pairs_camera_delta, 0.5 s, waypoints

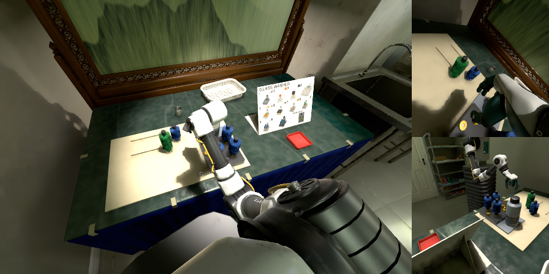R -49 -13 709, -1 65 76, -60 -61 51, 44, tips 15 17 124, 24 77 125, 6 76 125, -10 40 66, -22 39 60. Base. Head -32 49. Camera 745, 1 -65 -76

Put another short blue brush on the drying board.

position x=+109 y=+28 z=-23 rotation rx=-0.3 ry=+5.2 rz=+5.7 grip=-1 thumb thumb_x=+0 thumb_y=+0 thumb_z=+0 index index_x=+0 index_y=+0 index_z=+0 ring ring_x=+0 ring_y=+0 ring_z=+0 little little_x=+0 little_y=+0 little_z=+0 | base forward=+0 left=+0 turn_left=+0.0 | head pan=+0.1 tilt=+0.0
